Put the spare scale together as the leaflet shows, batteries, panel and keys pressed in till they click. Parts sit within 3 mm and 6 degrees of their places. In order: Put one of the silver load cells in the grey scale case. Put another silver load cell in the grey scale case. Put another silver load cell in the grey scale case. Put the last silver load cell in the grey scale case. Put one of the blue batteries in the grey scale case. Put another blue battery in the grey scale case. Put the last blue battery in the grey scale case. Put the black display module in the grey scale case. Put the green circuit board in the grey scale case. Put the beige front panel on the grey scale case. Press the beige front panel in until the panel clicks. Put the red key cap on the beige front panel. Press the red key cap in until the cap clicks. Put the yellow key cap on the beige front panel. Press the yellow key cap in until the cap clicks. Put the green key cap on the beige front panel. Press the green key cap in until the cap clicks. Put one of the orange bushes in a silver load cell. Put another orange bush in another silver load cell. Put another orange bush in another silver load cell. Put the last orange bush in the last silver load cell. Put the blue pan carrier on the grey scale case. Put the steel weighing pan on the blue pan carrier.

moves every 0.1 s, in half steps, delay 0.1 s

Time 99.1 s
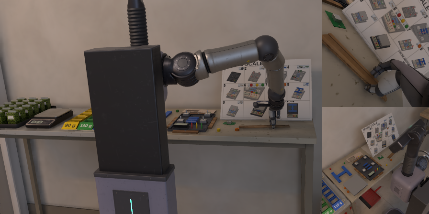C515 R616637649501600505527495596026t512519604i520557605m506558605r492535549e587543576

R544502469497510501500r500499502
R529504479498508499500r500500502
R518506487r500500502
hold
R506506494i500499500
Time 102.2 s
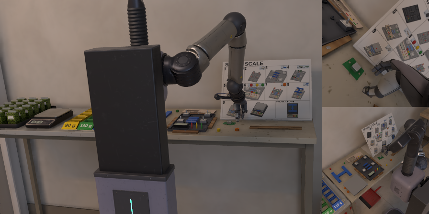C515 R579632670501600500546499589042t513512605i520567606m505567606r492534556e567522617

R455506524
R478502511500502500500
R491500504
hold
hold
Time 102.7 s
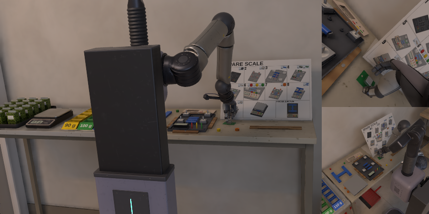C515 R570634676500600500548500588042t513512605i520567606m505567606r492534556e559521625

hold
R499512497t500504500i500495500m500495500
R502522496t500512500i500487500m500488500
R502524496i500487500m500487500
R502516496t500512500i500490500m500488500
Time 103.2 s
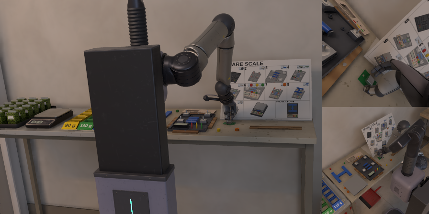C515 R570636675500600500548500588029t513518605i520559606m505560606r492534556e560523625

Rt500505499i499493499m500494499
Rt500504500m500496500
Rt500503499m500498499
Rt501509497i499496498m500496498r500500498
Rt501515495i499493498m500494497
Rr500500497
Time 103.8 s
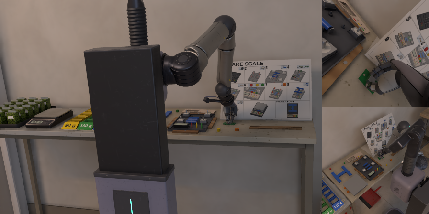C515 R571637675500600500548500588015t513524605i520552605m505552605r492534555e561524626

Rm500494497
R497498501r500500498
R494480503r500500498
R485458510500498500500r500500498
R462444532500494500500
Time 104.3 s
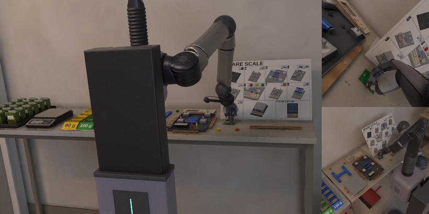C515 R570637675500600500548500588013t513525604i520551605m506551605r492534552e560524626

R435446554500490500500r500500498
R411462577500488500500
R397478590500486500500
R389492597500484500500r500501498
R386498598500484500500
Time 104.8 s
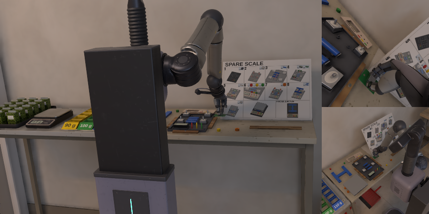C515 R559628686500600500542500591013t513525604i520551605m506551605r492534549e547518631

R387500596500484500500
R393504590500486500500
R413512573500488500500r499501499
R436518552
R462516529502494501500
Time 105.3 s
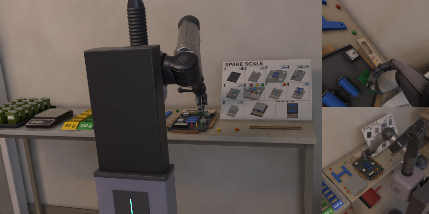C515 R539629704500600499533500594013t513525604i520551605m506551605r492535547e526523641

hold
R493504505
hold
hold
hold
